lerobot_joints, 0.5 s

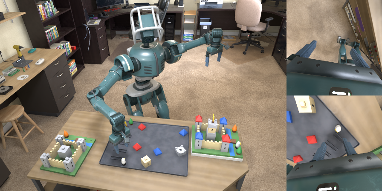R joints 67 63 -58 71 -103 97 -9, 496 -497 102, 0 0 -100, 22 -98 0, 54. L joints 121 71 -88 111 -69 115 -135, 358 342 315, 0 1 -100, 0 -100 -1, 110. Torso joints 413. Base. Camera 1262 -794 1006, -71 42 -57, 54 84 -5
{"right_j1.pos": 66.9, "right_j2.pos": 63.0, "right_j3.pos": -57.8, "right_j4.pos": 70.5, "right_j5.pos": -103.4, "right_j6.pos": 97.3, "right_j7.pos": -8.9, "right_grip.pos": 49, "left_j1.pos": 120.8, "left_j2.pos": 71.1, "left_j3.pos": -88.2, "left_j4.pos": 110.5, "left_j5.pos": -68.7, "left_j6.pos": 115.0, "left_j7.pos": -135.5, "left_grip.pos": 100, "t1.pos": 413.3, "forward.pos": 0.0, "left.pos": 0.0, "turn_left.pos": 0.0}

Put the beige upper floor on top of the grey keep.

{"right_j1.pos": 74.1, "right_j2.pos": 41.3, "right_j3.pos": -60.8, "right_j4.pos": 49.5, "right_j5.pos": -111.0, "right_j6.pos": 95.9, "right_j7.pos": 2.5, "right_grip.pos": 49, "left_j1.pos": 120.9, "left_j2.pos": 71.1, "left_j3.pos": -88.2, "left_j4.pos": 110.6, "left_j5.pos": -68.7, "left_j6.pos": 115.0, "left_j7.pos": -135.4, "left_grip.pos": 100, "t1.pos": 413.3, "forward.pos": -0.1, "left.pos": 0.1, "turn_left.pos": 0.0}
